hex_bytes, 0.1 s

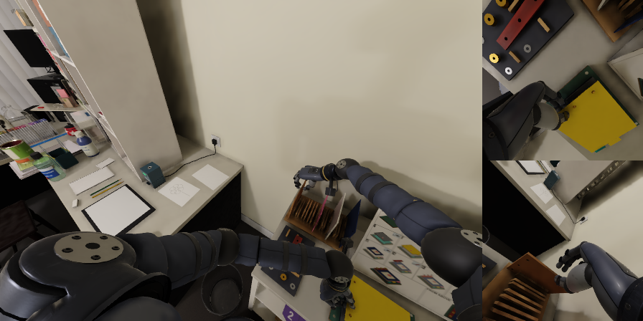R 277 558 486, 4 98 19, -82 -7 57, 13, tips 15 33 125, 24 61 125, 6 61 126, -10 40 66, -21 39 60. L 347 685 103, 64 57 -51, 42 -82 -39, 0, tips 15 -41 123, 24 -53 126, 5 -52 125, -10 -43 56, -22 -41 51. Base. Camera 739, 0 64 77, 100 0 0

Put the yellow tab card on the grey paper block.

8177FE84B800800800DDC8008008008008008008008008008008008008008008008007F68088018007CFFFF7F98468208077D780F8027CD81F800800800800800800800800800
